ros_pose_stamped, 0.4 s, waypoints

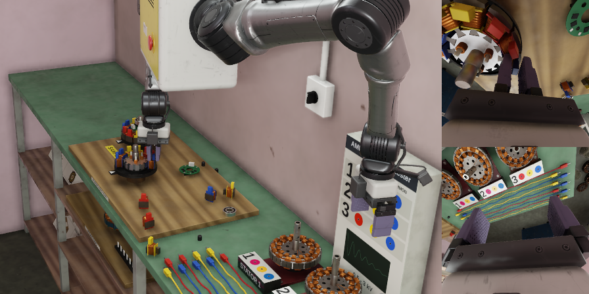R 301 -447 1135, 0 0 -100, 0 -100 0, 94. L -11 403 905, 0 0 -100, 96 -28 0, 15. Base. Camera -350 -1648 1893, 24 88 -42, 97 -24 4
right_pose: {position: {x: 0.3014, y: -0.4467, z: 1.1346}, orientation: {x: -1.000, y: 0.000, z: 0.000, w: 0.000}}
right_gripper: {position: 0.0940}
left_pose: {position: {x: -0.0111, y: 0.4025, z: 0.9052}, orientation: {x: -0.801, y: -0.599, z: 0.000, w: 0.001}}
left_gripper: {position: 0.0145}
base: {forward: 0.0000, left: 0.0000, turn_left: 0.000}

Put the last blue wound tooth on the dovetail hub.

left_pose: {position: {x: -0.0090, y: 0.3994, z: 0.9302}, orientation: {x: -0.798, y: -0.602, z: 0.001, w: 0.001}}
left_gripper: {position: 0.0144}
